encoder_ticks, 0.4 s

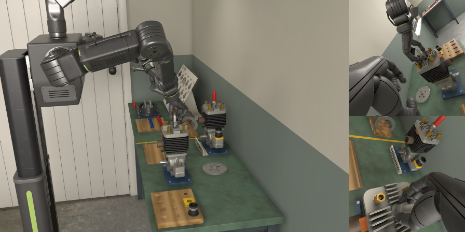R joints 110 12 -134 103 75 -33 65, 482 6 241, -18 -12 -98, 79 57 -22, 14, tips 12 25 104, 20 50 105, 5 53 104, -9 36 47, -18 35 43. L joints 80 80 -94 114 129 -37 -61, 448 229 313, 12 -29 -95, -35 88 -31, 18, tips 14 -18 90, 14 -60 91, 5 -36 62, -8 -34 55, -18 -32 50. Torso joints 855. Base. Camera 230 -1392 776, 17 93 -34, 98 -18 -2
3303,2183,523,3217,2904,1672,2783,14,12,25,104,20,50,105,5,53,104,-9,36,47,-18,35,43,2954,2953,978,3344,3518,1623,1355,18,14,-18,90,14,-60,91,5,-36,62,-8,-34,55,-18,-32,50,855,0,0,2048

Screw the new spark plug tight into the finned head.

3192,2165,675,3193,2847,1257,3393,0,13,41,99,19,45,103,5,44,102,-9,36,47,-18,34,43,2954,2954,978,3344,3519,1623,1353,18,14,-18,90,14,-60,91,5,-37,62,-8,-34,55,-17,-33,50,856,0,0,2048
